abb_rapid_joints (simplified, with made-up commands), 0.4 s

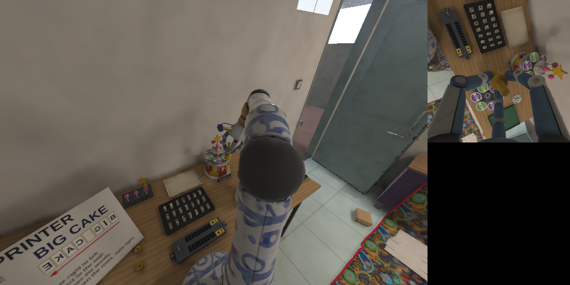R joints 38 7 -4 88 22 82 1, 432 -210 390, 29 22 -93, 69 -72 4, 25, tips 0 -20 146, 18 10 145, -18 11 146. Torso joints 525. Base. Camera 17 107 769, 73 -42 -55, -50 -87 0
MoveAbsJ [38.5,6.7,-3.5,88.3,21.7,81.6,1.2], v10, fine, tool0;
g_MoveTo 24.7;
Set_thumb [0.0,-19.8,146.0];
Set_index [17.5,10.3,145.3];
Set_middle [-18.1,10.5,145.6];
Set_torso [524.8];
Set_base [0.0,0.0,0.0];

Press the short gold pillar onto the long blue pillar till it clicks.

MoveAbsJ [48.0,18.7,-8.8,61.6,23.8,101.0,-6.9], v300, fine, tool0;
g_MoveTo 10.0;
Set_thumb [0.0,0.4,135.5];
Set_index [-4.7,-4.3,131.3];
Set_middle [5.8,-4.2,129.8];
Set_base [0.1,0.0,0.0];
